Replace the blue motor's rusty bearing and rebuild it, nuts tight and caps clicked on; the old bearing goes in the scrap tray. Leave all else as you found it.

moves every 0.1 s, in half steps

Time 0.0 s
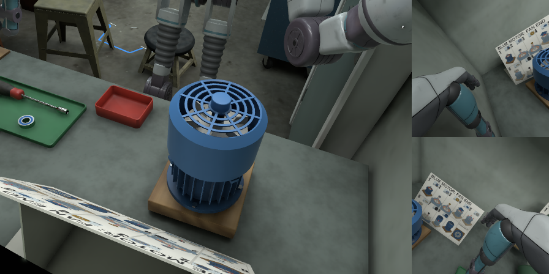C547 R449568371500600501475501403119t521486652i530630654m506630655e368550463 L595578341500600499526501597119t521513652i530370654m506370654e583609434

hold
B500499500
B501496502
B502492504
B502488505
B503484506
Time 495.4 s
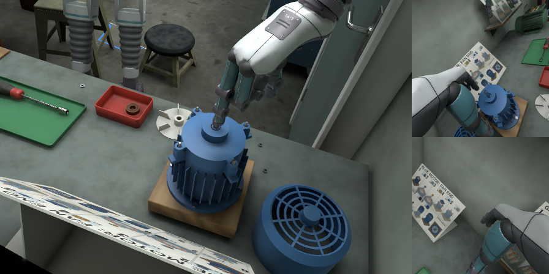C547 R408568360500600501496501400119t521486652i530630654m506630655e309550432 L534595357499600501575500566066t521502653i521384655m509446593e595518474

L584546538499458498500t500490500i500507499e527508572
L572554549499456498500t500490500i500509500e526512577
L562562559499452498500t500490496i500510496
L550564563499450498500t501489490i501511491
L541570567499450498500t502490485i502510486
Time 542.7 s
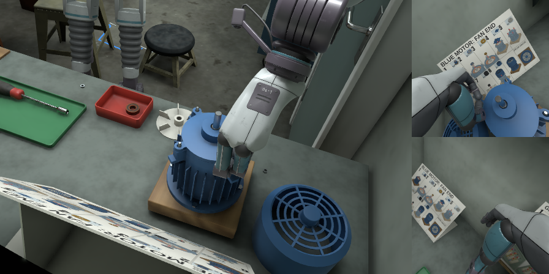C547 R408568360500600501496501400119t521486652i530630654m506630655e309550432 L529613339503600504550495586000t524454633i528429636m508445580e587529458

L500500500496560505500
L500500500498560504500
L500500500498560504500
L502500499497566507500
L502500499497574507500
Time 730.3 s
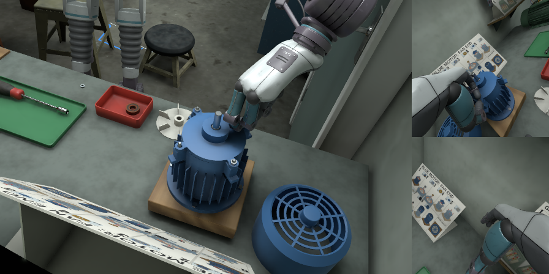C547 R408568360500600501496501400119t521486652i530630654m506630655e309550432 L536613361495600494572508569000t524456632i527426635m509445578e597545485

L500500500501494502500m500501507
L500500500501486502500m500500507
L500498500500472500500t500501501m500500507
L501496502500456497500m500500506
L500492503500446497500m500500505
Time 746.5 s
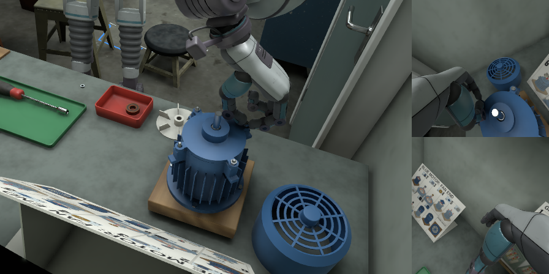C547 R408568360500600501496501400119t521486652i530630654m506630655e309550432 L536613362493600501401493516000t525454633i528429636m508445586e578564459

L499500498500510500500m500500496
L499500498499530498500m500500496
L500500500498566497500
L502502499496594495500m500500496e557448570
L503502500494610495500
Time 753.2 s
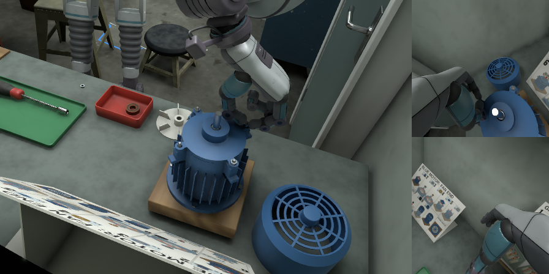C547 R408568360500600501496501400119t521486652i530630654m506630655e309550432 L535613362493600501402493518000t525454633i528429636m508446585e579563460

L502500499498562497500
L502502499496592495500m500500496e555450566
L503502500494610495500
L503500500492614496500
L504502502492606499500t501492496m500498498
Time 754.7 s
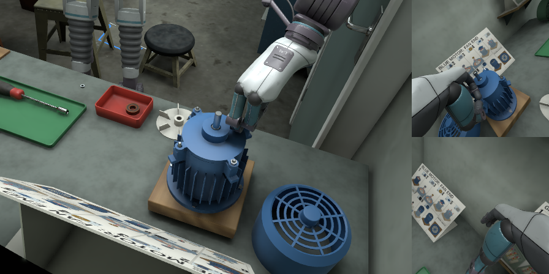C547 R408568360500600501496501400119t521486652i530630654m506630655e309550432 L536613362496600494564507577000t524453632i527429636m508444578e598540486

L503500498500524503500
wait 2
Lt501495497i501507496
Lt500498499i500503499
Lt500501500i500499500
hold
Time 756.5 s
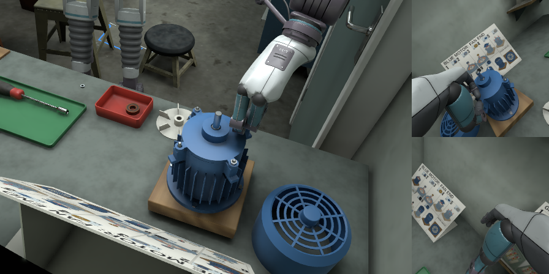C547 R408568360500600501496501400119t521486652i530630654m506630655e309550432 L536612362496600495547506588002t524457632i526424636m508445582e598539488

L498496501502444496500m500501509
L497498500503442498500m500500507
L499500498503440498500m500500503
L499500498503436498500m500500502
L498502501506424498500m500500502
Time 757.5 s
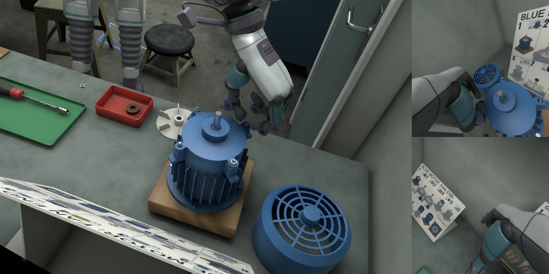C547 R408568360500600501496501400119t521486652i530630654m506630655e309550432 L536612362494600500416495553002t524458633i527425636m508446593e587555468

L496506501507430500500e451536439
L497506502506450498500
L500504503503470498500
hold
hold
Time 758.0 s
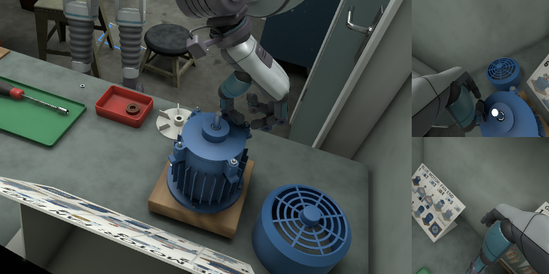C547 R408568360500600501496501400119t521486652i530630654m506630655e309550432 L535613362493600500401493515002t524458633i527425636m508446593e579561459

hold
hold
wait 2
Lt500498500i500503500
Lt500495500i501505500
Li501505500
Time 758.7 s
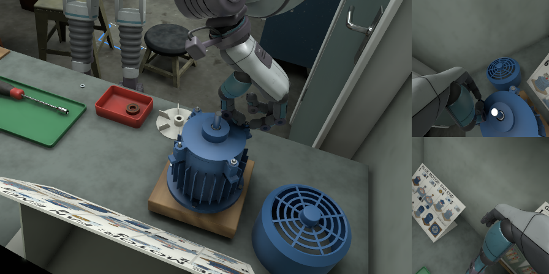C547 R408568360500600501496501400119t521486652i530630654m506630655e309550432 L535613362493600501401493515000t524455633i527428636m508446593e579561459

L499500498t500496500i501505500
Lt499500500i500500499
Lt500499499i500503498m500500499
Lt501496497i501506496m500500497
Lt501494496i501509495m500501496
Lm500500496
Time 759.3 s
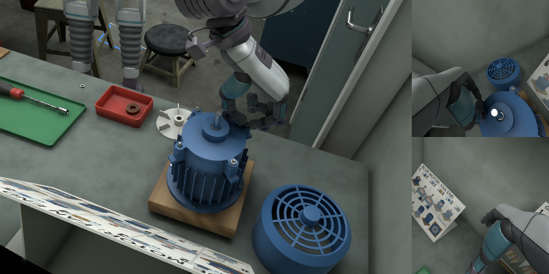C547 R408568360500600501496501400119t521486652i530630654m506630655e309550432 L535613362493600501401493515000t524454633i527429636m509446589e579562459

Lt501493496m500500496
L498500501500502500500m500500496
L498500501500508500500m500500496
L500500500500524500500m500500496
L500502500499558496500
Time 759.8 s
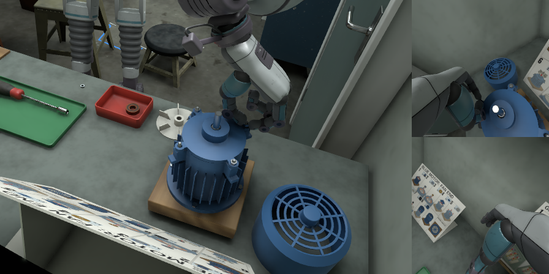C547 R408568360500600501496501400119t521486652i530630654m506630655e309550432 L535613362494600502405494529000t524454633i527429636m509446583e580560461

L500502500496590495500m500500496e553454563
L503502500495608496500
L504500502492614496500
L504500502490608497500m500498498
L504500502490600500500
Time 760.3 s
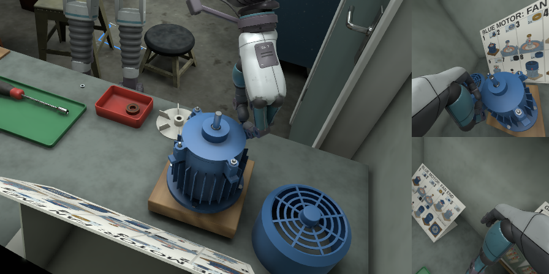C547 R408568360500600501496501400119t521486652i530630654m506630655e309550432 L536613362502600499472501596000t524454632i527429636m509445579e594548480

L504500502492584503500
L503500500495568504500e519460533
L503502500495560504500
L504502499495558504500
L504500499495554504500
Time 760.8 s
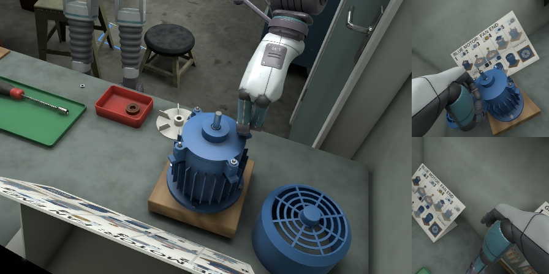C547 R408568360500600501496501400119t521486652i530630654m506630655e309550432 L536613362499600494533506594000t524454632i527429636m509444579e598539488

L504500499498552504500
L504500499498552504500
L503500498498548504500
L503500498500540503500e493504480
L502500499500528503500
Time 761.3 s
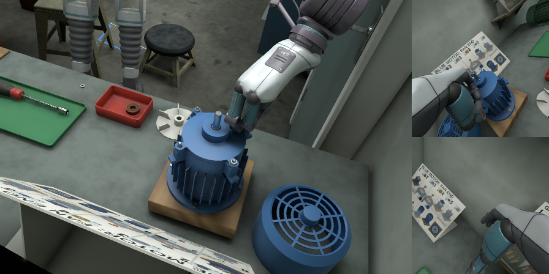C547 R408568360500600501496501400119t521486652i530630654m506630655e309550432 L536613362495600494569508572000t524454632i527429636m509444579e598540485

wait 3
Lt501495498i501506497
Lt500499499i500502499
Lt500501500i500499500
hold
Lt500502500i500498500
hold
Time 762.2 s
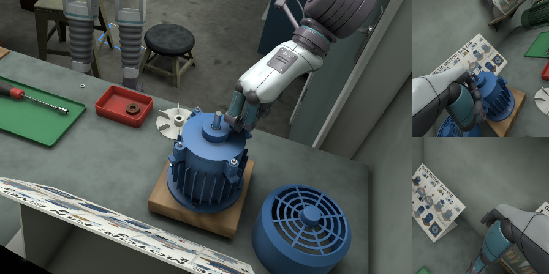C547 R408568360500600501496501400119t521486652i530630654m506630655e309550432 L536613361494600494571509570000t524455632i527427636m509444579e597540485

Lt500502500i500498500
L500500500i499498500m500500501
Li499498500
L500500500502494499500
L500500500502484499500i500498500
L500498500500466497500
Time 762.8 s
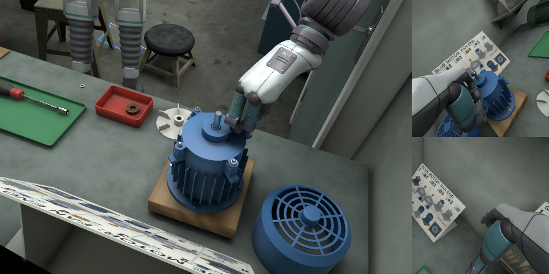C547 R408568360500600501496501400119t521486652i530630654m506630655e309550432 L536613361495600495565508576002t524457632i526425636m509444579e597540485

L501496502500452497500i500500499m500501505
L500492503502448499500t500501501i500501500m500500507
L498494501502446499500m500500507
L498498501503444498500i500501500m500500507
L500500500503442498500m500500503
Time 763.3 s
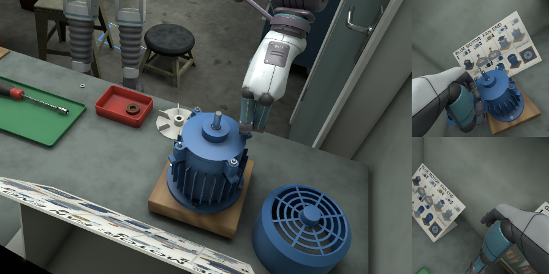C547 R408568360500600501496501400119t521486652i530630654m506630655e309550432 L536612362498600496520504598002t524458633i527425636m509445589e599538488

L499500498502440496500m500500503
L497498500503434498500m500500502
L497498500506420498500
L500500500507406500500m500500502
L497500500508396501500m500501502
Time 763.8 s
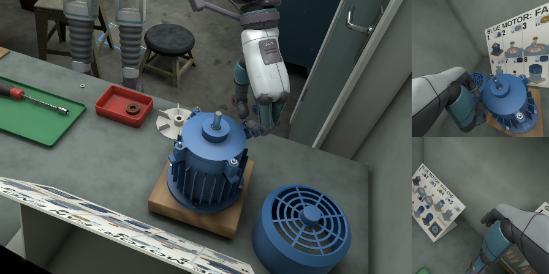C547 R408568360500600501496501400119t521486652i530630654m506630655e309550432 L536612362497600500448499586002t524458633i527425635m509445592e594545480

L497502500510388503500
L496502498508396501500
L497504500507412500500e445546424
L497506502507434500500
L498506501504454499500
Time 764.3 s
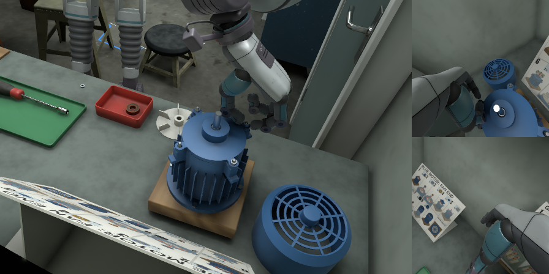C547 R408568360500600501496501400119t521486652i530630654m506630655e309551432 L535613362492600500403492522002t524458633i527425635m509446593e582558461

L498504501503476498500
L498502501503492498500
hold
hold
Lt500497500i500503500
Lt500495500i501505500
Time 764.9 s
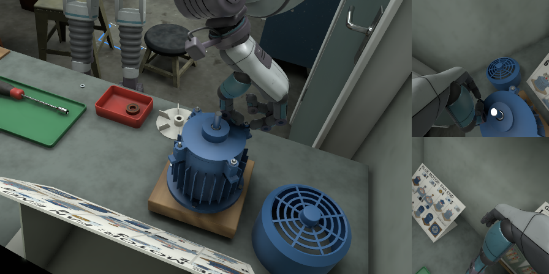C547 R408568360500600501496501400119t521486652i530630654m506630655e309550432 L535613362493600501401493515001t524457633i527426635m509446593e579560458

hold
Lt500496500i500501500
Lt500501500
Lt500499498i500504498m500500499
Lt501496497i501507496m500500496
Lt501493496i502509495
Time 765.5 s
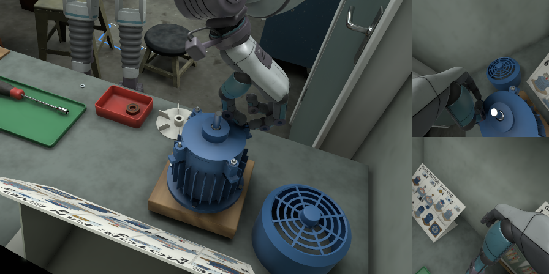C547 R408568360500600501496501400119t521486652i530630654m506630655e309551432 L535613362493600501401493515000t524454633i527428636m509446592e579560459

Lm500500496
Lt500495498i501506497m500500496
Lt500498499i500504498m500500496
Lt500497499i501505498m500500496
L500500500500504500500t500496498i501506497m500500496
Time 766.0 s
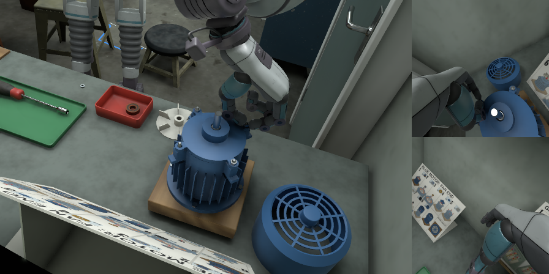C547 R408568360500600501496501400119t521486652i530630654m506630655e309550432 L535613362493600501401493515000t524453633i527428636m509446585e579560459

L500500500500510500500t500495498i501507497m500500496
L500500500499530498500t500496498i501506497m500500496
L500502500498564497500
L503502500496594495500t501495498i501507497m500499498e554452567
L503500500494610495500t502494497i502507496
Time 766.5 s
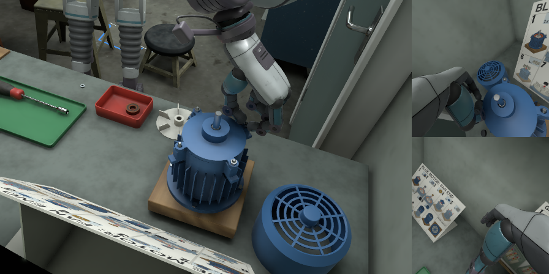C547 R408568360500600501496501400119t521486652i530630654m506630655e309550432 L535613362497600503418496557000t523454633i527429636m509445580e586554467

L504500502492612496500t502493497i502508496m500499499
L504502502492608499500t502492496
L503502500491600501500
L503502500492582503500
L503502500494566505500e517464534
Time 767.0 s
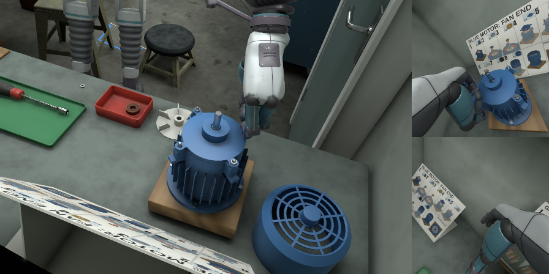C547 R408568360500600501496501400119t521486652i530630654m506630655e309550432 L536613362502600497498503600000t524454633i528429636m509444579e597542485

L503502500494558505500
L503502500495556504500
L503502500497554502500
L504502499498552504500
L504502499498552504500e496498488
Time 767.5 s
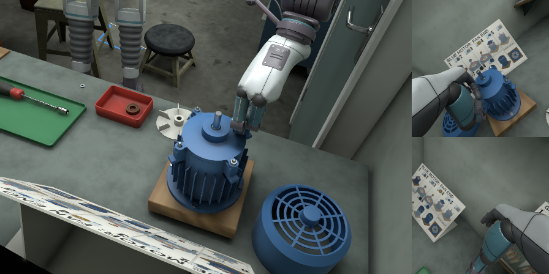C547 R408568360500600501496501400119t521486652i530630654m506630655e309550432 L536613362497600494548507587000t524453632i528429636m509444579e598538488

L503500498498548504500
L502500499500540503500
L502500499501524502500
L502500499501510502500
hold
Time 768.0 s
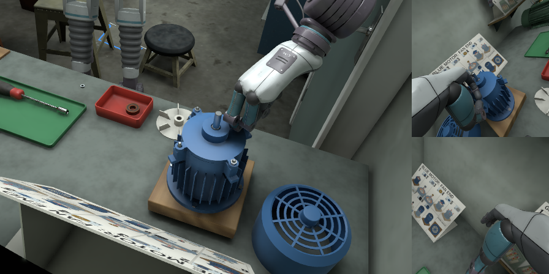C547 R408568360500600501496501400119t521486652i530630654m506630655e309550432 L536613361494600494571509570000t525453633i528429636m509444579e597540485

hold
Lt501494497i501507496
Lt500497499i500503498
Lt500501500i500499500
hold
Li500499500
L500502500t500502500i500498500
Lt500503500i500497500
Lt500502500i500496500
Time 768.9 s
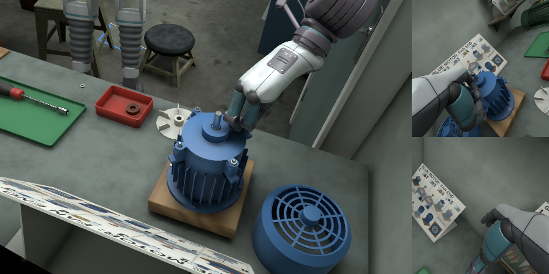C547 R408568360500600501496501400119t521486652i530630654m506630655e309550432 L536613362494600494571509570000t525456633i528427635m509444579e597540484

hold
L499500498500494500500
L497500500500486497500i499497501
L498500501500472497500
L498496501502458499500i499498501
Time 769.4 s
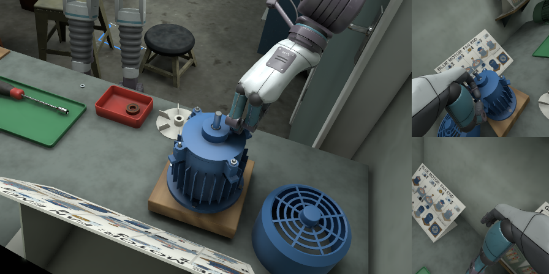C547 R408568360500600501496501400119t521486652i530630654m506630655e309550432 L536613362495600494560508580002t525457633i527424636m509444579e598539486

L498494501503450498500m500501502
L498494501503448498500t500501500i500501500m500501507
L498496501500446497500i500502499m500502509
L500498500500444497500m500501509
L500500500503442498500m500500507
